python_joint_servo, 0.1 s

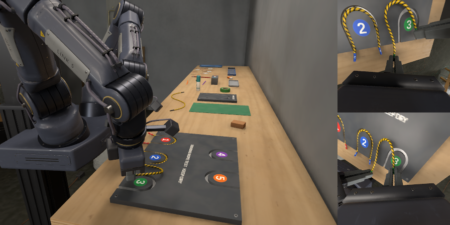R joints 40 21 8 102 -7 64 -48, 351 -376 903, -13 34 -93, 33 -87 -37, 4. L joints -48 62 15 81 -11 42 47, 300 -289 903, -12 -35 -93, -29 -88 37, 4. Torso joints 495. Base. Camera 489 -828 1215, -9 94 -33, 100 9 -1
right.servo_j([0.693, 0.366, 0.134, 1.778, -0.128, 1.116, -0.844])
right.gripper.move(0.004)
left.servo_j([-0.832, 1.076, 0.260, 1.421, -0.189, 0.726, 0.817])
left.gripper.move(0.004)
torso.move(0.495)
base.move(0.000, 0.000, 0.000)

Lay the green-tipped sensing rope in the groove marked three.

right.servo_j([0.749, 0.333, 0.109, 1.817, -0.101, 1.089, -0.872])
right.gripper.move(0.000)
left.servo_j([-0.851, 1.111, 0.249, 1.368, -0.188, 0.730, 0.834])
left.gripper.move(0.000)
